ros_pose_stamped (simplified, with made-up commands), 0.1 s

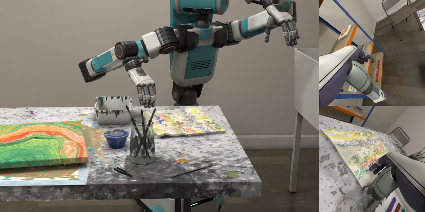R 364 -473 809, 2 0 -100, 100 6 2, 45, tips 15 18 122, 21 78 123, 4 77 123, -13 78 120, -28 80 107. L 637 -68 1047, 0 0 -100, -100 0 0, 93, tips 15 10 122, 21 -103 119, 4 -105 123, -13 -106 119, -28 -102 98. Camera 2002 -1551 1355, -79 55 -27, 57 82 0
right_pose: {position: {x: 0.3638, y: -0.4735, z: 0.8093}, orientation: {x: 0.685, y: 0.728, z: 0.008, w: 0.007}}
right_gripper: {position: 0.0448}
right_thumb: {thumb_x: 0.0145, thumb_y: 0.0178, thumb_z: 0.1219}
right_index: {index_x: 0.0212, index_y: 0.0778, index_z: 0.1227}
right_middle: {middle_x: 0.0039, middle_y: 0.0774, middle_z: 0.1226}
right_ring: {ring_x: -0.0126, ring_y: 0.0777, ring_z: 0.1197}
right_little: {little_x: -0.0277, little_y: 0.0795, little_z: 0.1069}
left_pose: {position: {x: 0.6370, y: -0.0675, z: 1.0472}, orientation: {x: 0.707, y: -0.707, z: -0.001, w: 0.000}}
left_gripper: {position: 0.0931}
left_thumb: {thumb_x: 0.0150, thumb_y: 0.0097, thumb_z: 0.1220}
left_index: {index_x: 0.0212, index_y: -0.1034, index_z: 0.1190}
left_middle: {middle_x: 0.0040, middle_y: -0.1049, middle_z: 0.1229}
left_ring: {ring_x: -0.0125, ring_y: -0.1056, ring_z: 0.1194}
left_little: {little_x: -0.0284, little_y: -0.1015, little_z: 0.0984}

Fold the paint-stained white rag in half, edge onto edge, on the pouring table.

right_pose: {position: {x: 0.3607, y: -0.4717, z: 0.8084}, orientation: {x: 0.683, y: 0.731, z: 0.008, w: 0.007}}
right_gripper: {position: 0.0449}
right_thumb: {thumb_x: 0.0146, thumb_y: 0.0177, thumb_z: 0.1219}
right_index: {index_x: 0.0212, index_y: 0.0779, index_z: 0.1226}
right_middle: {middle_x: 0.0039, middle_y: 0.0770, middle_z: 0.1224}
right_ring: {ring_x: -0.0131, ring_y: 0.0768, ring_z: 0.1198}
right_little: {little_x: -0.0274, little_y: 0.0790, little_z: 0.1067}
left_pose: {position: {x: 0.6371, y: -0.0675, z: 1.0472}, orientation: {x: 0.707, y: -0.707, z: -0.001, w: 0.000}}
